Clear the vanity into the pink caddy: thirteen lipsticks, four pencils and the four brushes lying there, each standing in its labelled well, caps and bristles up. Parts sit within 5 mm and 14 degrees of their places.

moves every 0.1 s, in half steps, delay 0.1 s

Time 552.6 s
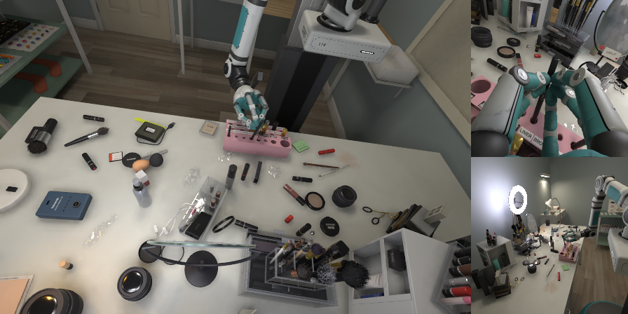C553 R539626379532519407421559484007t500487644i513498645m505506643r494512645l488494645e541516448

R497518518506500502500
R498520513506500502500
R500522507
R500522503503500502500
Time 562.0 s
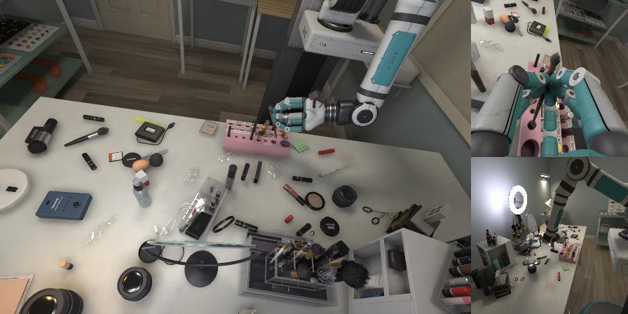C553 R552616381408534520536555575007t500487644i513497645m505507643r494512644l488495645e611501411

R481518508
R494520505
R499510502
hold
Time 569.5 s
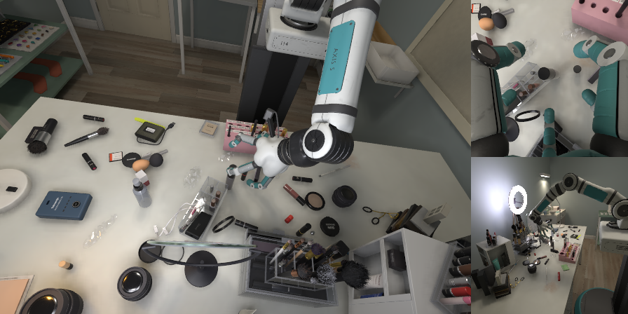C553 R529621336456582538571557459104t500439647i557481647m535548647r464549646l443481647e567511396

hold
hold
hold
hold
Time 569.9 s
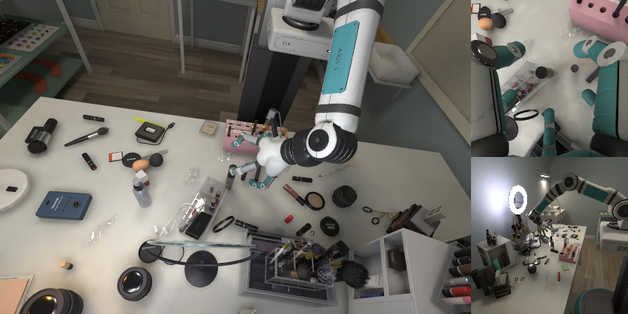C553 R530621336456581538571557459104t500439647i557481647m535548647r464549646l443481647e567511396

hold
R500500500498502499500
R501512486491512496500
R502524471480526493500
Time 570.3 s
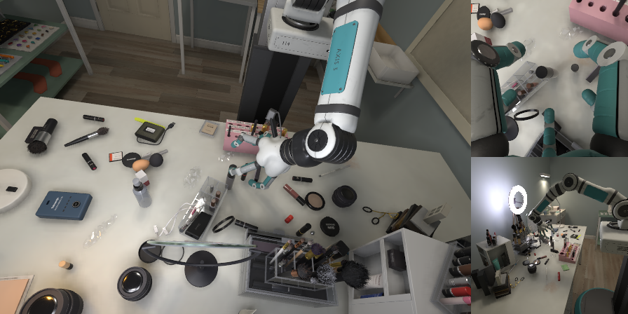C553 R530621335457582537570556457104t500439647i557481647m535548647r464549646l443481647e567511396

R505538454472540487500
R506546439466552482500
R504548438468558476500
R502544444475556474500
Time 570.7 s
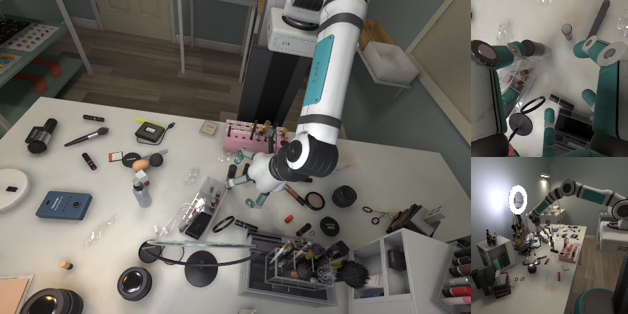C553 R532631324478593530555537425105t500439647i557481647m535548647r464549646l443481647e562520393

R503534460484546475500
R503522472488532479500
R502508487494516488500
hold
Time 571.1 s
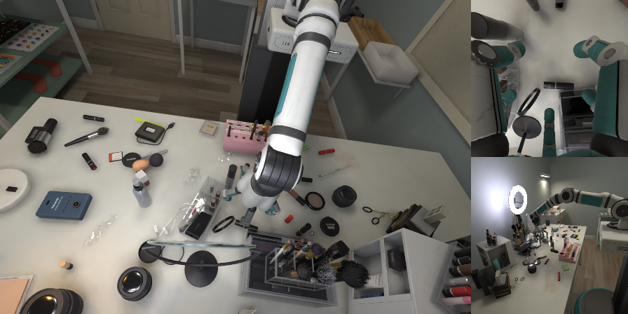C553 R533638315502597523534520408105t500439647i557481647m535548647r464549646l443481647e555532390

hold
hold
R501526498
R502552497498500499500
R502562497
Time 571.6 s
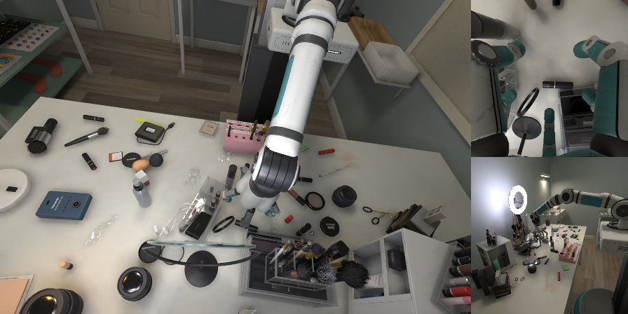C553 R534640314503597522534520408105t500439647i557481647m535548647r464549646l443481647e555534390

R500554497
R498548499500500500500
R499540502
R500528503
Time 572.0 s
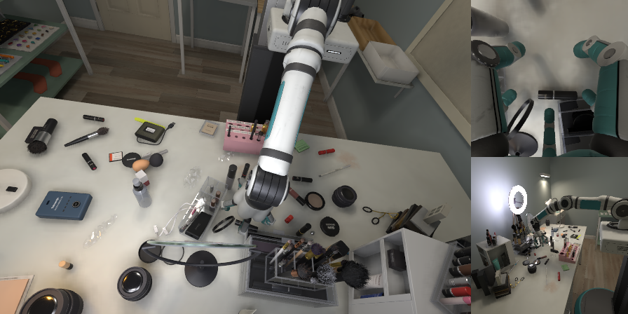C553 R534652313504597522534520408105t500439647i557481647m535548647r464549646l443481647e554546388

R500516503
R501506508500502500500
R504502515500506500500
R507498518500510503500
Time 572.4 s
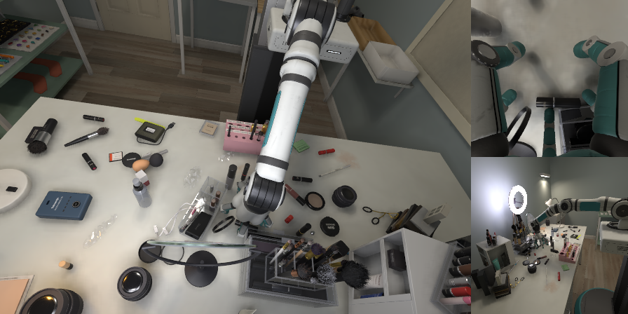C553 R534657314504597522534520408105t500439647i557481647m535548647r464549646l443481647e554549388

R510498520500512503500
R513500522500514503500
R514500521500514503500
R516498519500514503500
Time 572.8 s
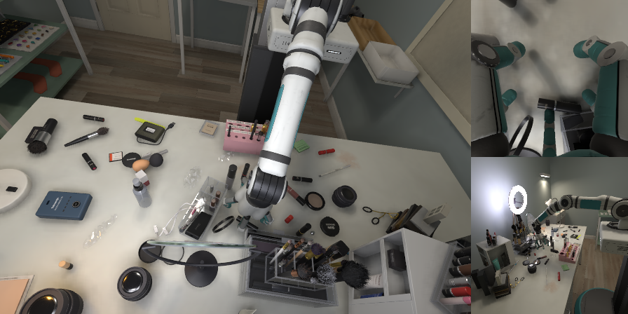C553 R536657318504598522523520405105t500439647i557481647m535548647r464549646l443481647e555541388

R514498518502514504500
R508498513
R502498507500504500500
hold
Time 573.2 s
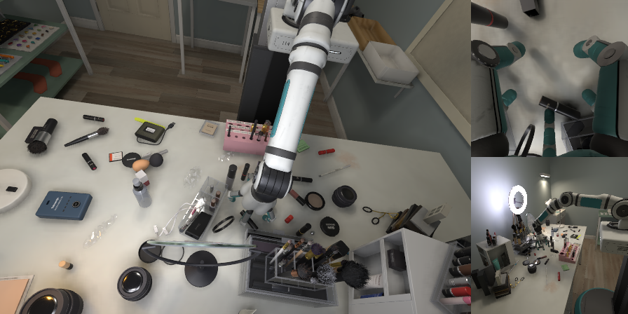C553 R539657321503597522516521404105t500439647i557481647m535548647r464549646l443481647e556538389

hold
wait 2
R500498500
hold
hold
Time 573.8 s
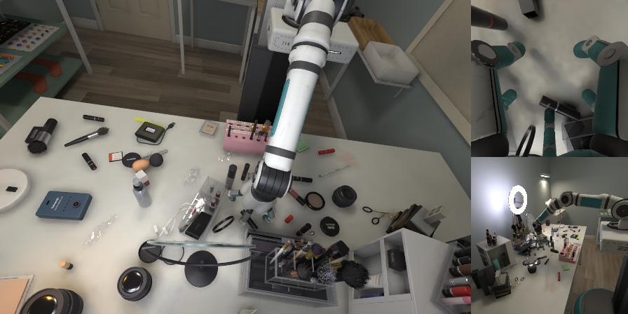C553 R539657321504598522515521403105t500439647i557481647m535548647r464549646l443481647e556538389

R499498502
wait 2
R499494502
R499488502
R499486502
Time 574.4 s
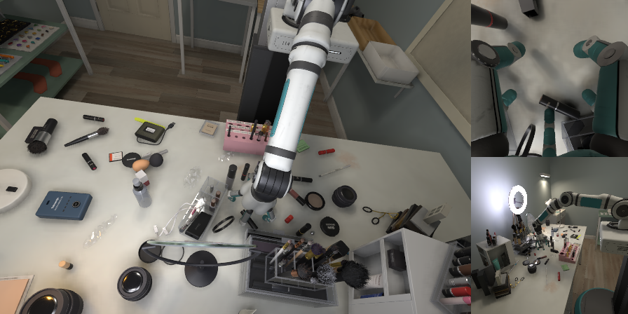C553 R539657321504597522515521403105t500439647i557481647m535548647r464549646l443481647e556538389

R499488502t500502500i498501500m499499500r501498500l502501500
R500488500500498500500t500505500i495502500m497496500r503496500l505502500
R498486499t500509500i492503500m495493500r505493500l508503500
R498484499499496502500t500510500i490503500m494492500r506491500l510503500
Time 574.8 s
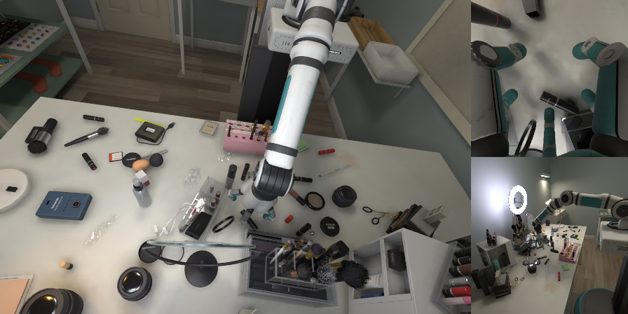C553 R539654321504597522516521404099t500443647i555482647m534546647r466547646l446482647e556536389

R496484499497494500500t500511500i489503500m493491500r507491500l511504500
R497484498497492500500t500511500i489504500m493491500r507491500l511504500
R495486496496490502500t500511500i489504500m493490500r507491500l511504500
R495488494493486502500t500511500i489504500m493490500r507490500l511503500
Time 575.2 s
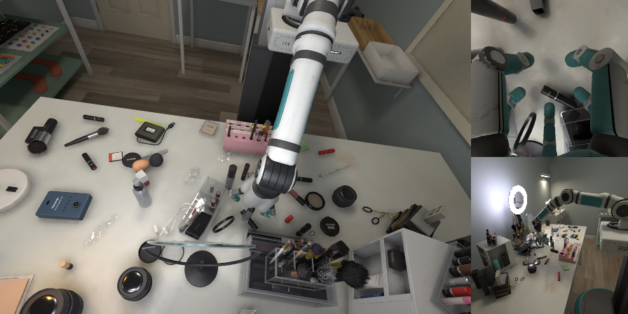C553 R538651320502598520520520404072t500457647i542486647m526536647r474536647l458487647e556533390

R495488494493484502500t500505500i495501500m497496500r503496500l504501500
R495488494492482504500t500505499i494502499m496494498r504495499l506502499
R495490494492480504500t500501500i499500500m499498500r501499500l501500500
R495490494494478505500t500504500i496501500m498497500r502497500l504501500
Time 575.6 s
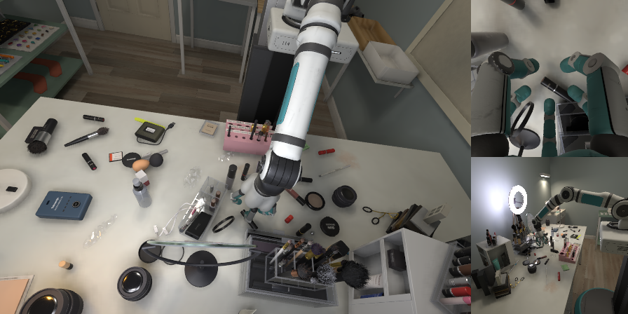C553 R536649317497599514534514407053t500465646i533489646m520528646r479528646l467489646e557529391

R495490496494478505500t500502499i497501499m498498499r502498499l503501499
R497492498495480504500t500506498i492503497m495493497r505493497l508503497
R497492500495480504500t500501500i499500500m499499500r501498500l502501500
R499494502498482503500t500501500i499500500m499499500r501499500l501500500
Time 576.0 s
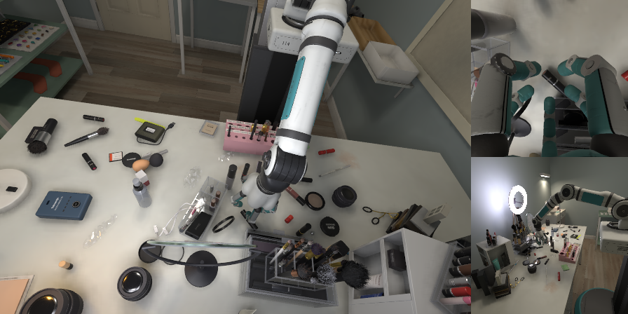C553 R536648316492599510547512412044t500470645i528491645m517524645r482524645l471491645e558526391

R499494502498484503500t500498502i503499502m502502502r498502502l497499502
R499496502498486503500t500501500i499500500m499499500r500499500l501500500
R499496502498488503500t500499501i501500501m501502501r499501501l499500501
R500496503499490502500
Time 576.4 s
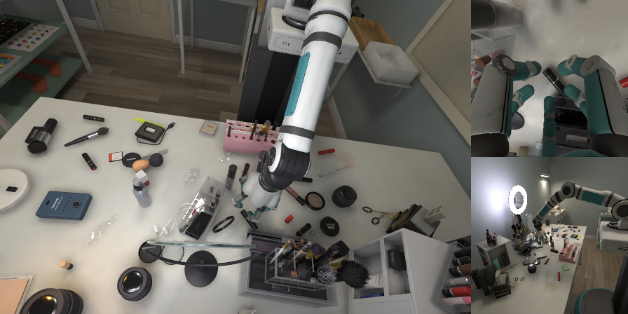C553 R535647316488599507557512418045t500469646i530490646m518524646r482525646l471490646e559523392

R499498504499492502500
hold
R499498502
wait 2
R486514505
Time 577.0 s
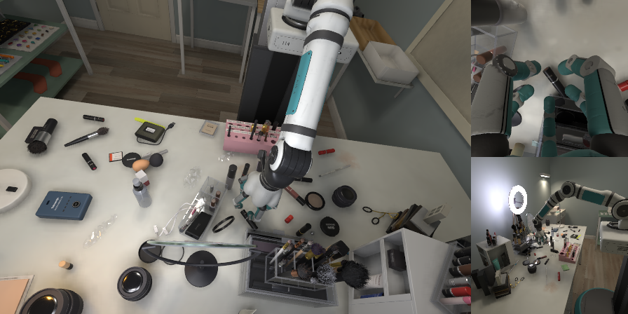C553 R535647316487599505560512421048t500468647i530490647m519526647r481526647l470490647e560522392

R474532505500502500500
R475542506
R486542505
R493538502
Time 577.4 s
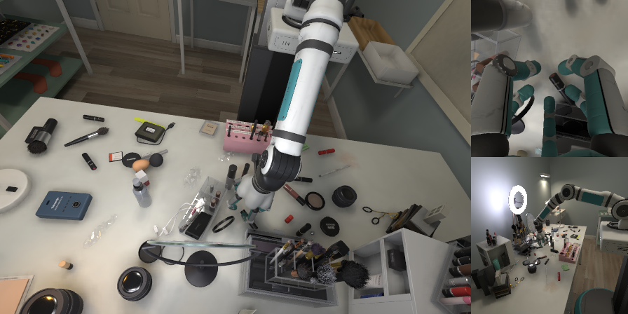C553 R531653317487599506559512421048t500468647i530490647m519526647r481526647l470490647e557527391

R496534505
R498518503
hold
hold
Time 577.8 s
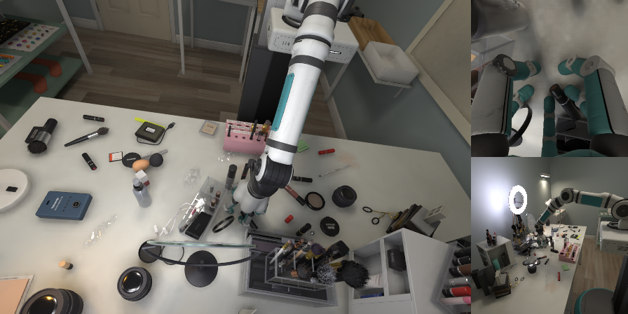C553 R530660317487599506560512421047t500468647i530490647m518525646r481526647l470490647e557532390

Rt500503500i498500500m500500501r501499500l502500500
Rt500506500i495502500m498497501r503496500l505501500
Rt500509500i492503500m496494501r505493500l508503500
Rt500510500i490503500m494492501r506491500l510503500
Rt500506500m494492500r506492500
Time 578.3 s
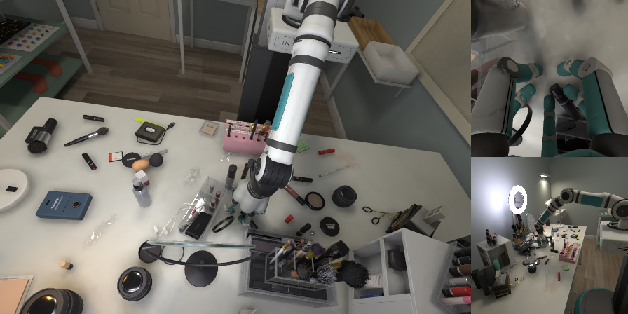C553 R530660317487599505560512421038t500474647i526492647m516522646r483522647l474491647e556532390

Rt500506500i494502500m500501500r500501500l506502500
Rt500502499i498501499m498499499r504498498l502501499
Rt500504498i495502497m495495497r507495496l505502497
Rt500506496i491503494m492491495r509491494l509503494
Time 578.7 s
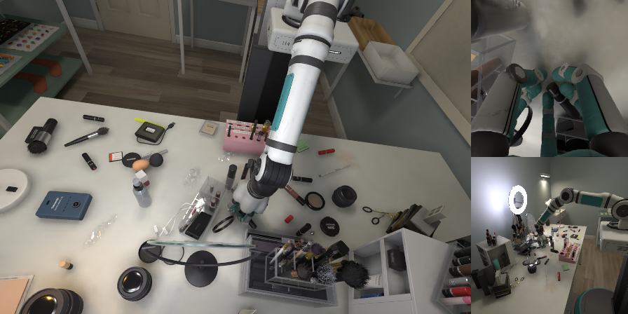C553 R530660317487599505559512420027t500482647i519494647m514517646r484518647l482494647e556532390

Rt500507496i491503495m491491494r510490494l509503495
Rr509493495
Rt500502499
hold
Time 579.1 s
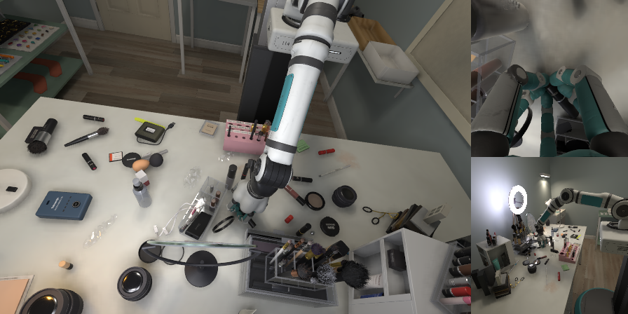C553 R530660317487599506559512421017t500488643i513496643m514512645r486512645l487495643e556532390

R499496502
R499484502
R500470503500498500500
R503460502502486497500
R506460505505468494500
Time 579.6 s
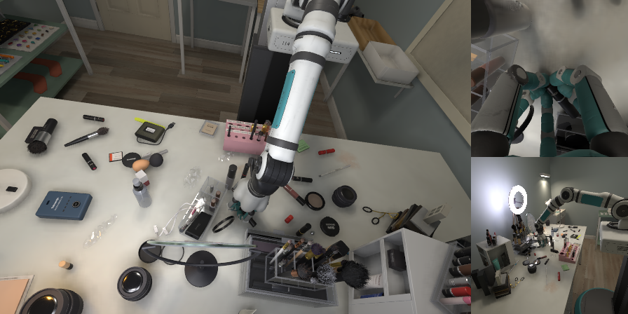C553 R530657317487599505560512421016t500488643i513496643m514512645r486512645l487495643e557530390

R510470507504448491500
R511480508504430485500
R513492510504422485500
R513498510501420488500
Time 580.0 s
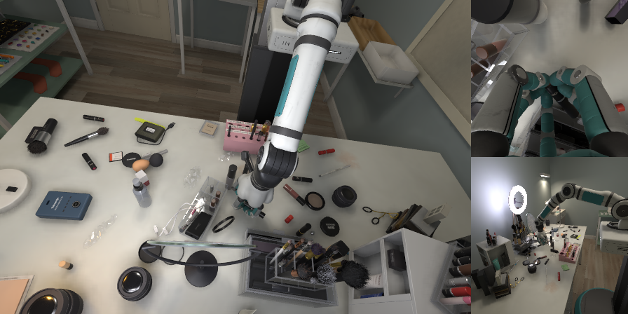C553 R533651318492600505586509449016t500488643i513496643m514512645r486512645l487495643e556524392

R516506512497418490500
R513514512496420492500
R510522510498438493500
R507528508498458496500
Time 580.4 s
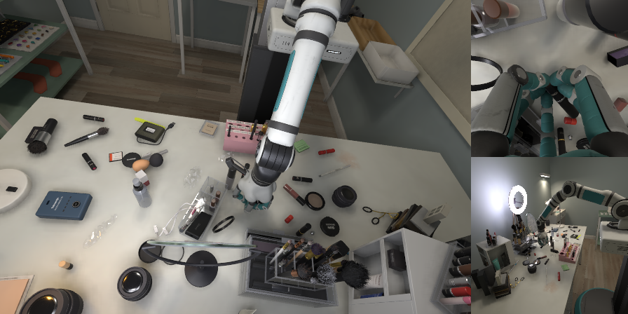C553 R536652320498600501600502508016t500488643i513496643m514512645r486512645l487495643e556522393

R504528505498478499500
R502522504
R500516500
R499514502
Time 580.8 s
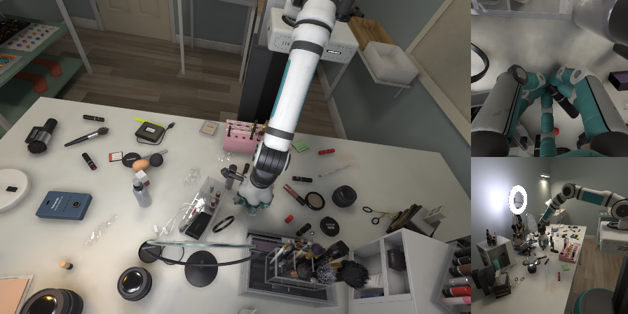C553 R537658321500600500596500528016t500488643i513496643m514512645r486512645l487495643e555525392

R499510502
hold
hold
Rm492495496r508495496
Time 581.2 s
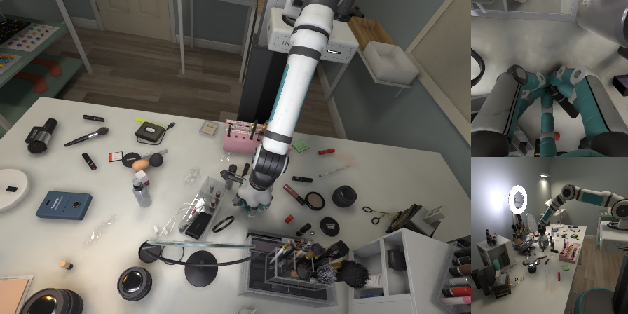C553 R537661321500600500596500528016t500488643i513496643m514512645r486512645l487495643e555527392

Rt500496501i501500500m495499498r505499498l499500500
Rt500487503i510497502m501507500r499507500l490497502
Rt500482503i516495503m505512501r495512501l484495503
Ri515495503m505513502r495513502l485496503
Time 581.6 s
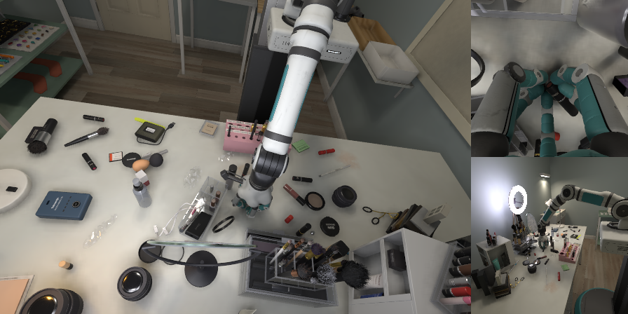C553 R537661321500600500596500528026t500480645i518494644m515515645r485515645l483494644e555527392

Rt500492501m503510502r496510502
Rt500496501i504499501m501505501
R500498503
hold
hold
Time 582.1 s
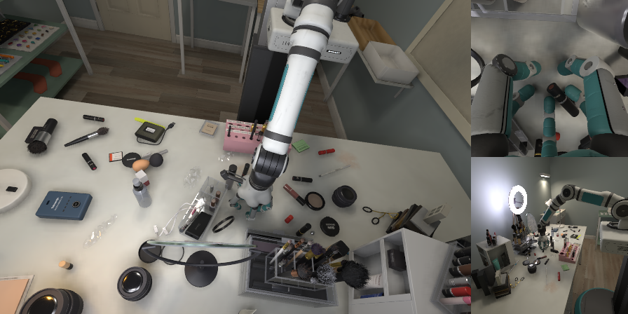C553 R537661321500600500596500528048t500468647i530490647m518526647r481526646l471491646e555527392

R500478503500504500500m500499500
R505458504500512500500
R515456506499538502500t500501500r501499500
R524470511499564502500t500500499i501500500m501500500r501499500l499499500
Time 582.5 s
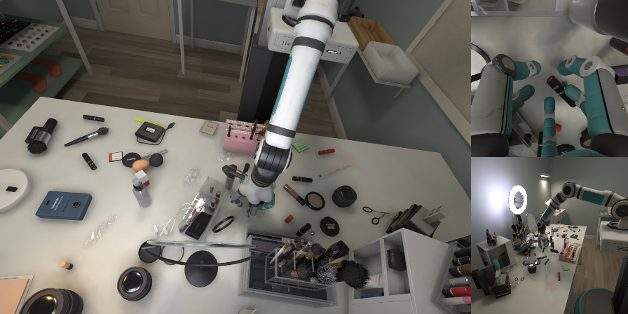C553 R538655321500600500598500519048t500468647i530490647m518525647r481527647l470491646e556523393

R529482514499578502500t500500499m500501500
R530490517499586502500t500499500
R531492518497588500500
R531492518498588499500
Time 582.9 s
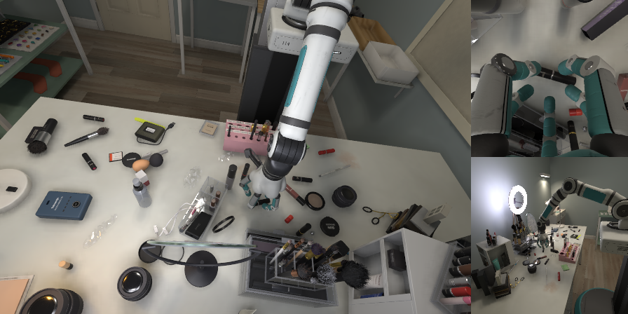C553 R544652324498600500591502460048t500468646i531490647m519526647r481526647l470490646e560517395

R531494518498590499500
R532496521498590499500
R530496523500588497500
R528498526500584497500
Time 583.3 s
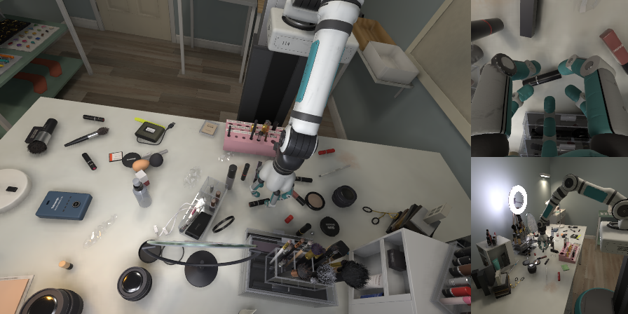C553 R551651328498600499545500411048t500467646i531490647m518526647r481526647l470490646e563512396

R525500524500572497500
R518500516500554497500
R509500512501528498500
R502500504501508498500
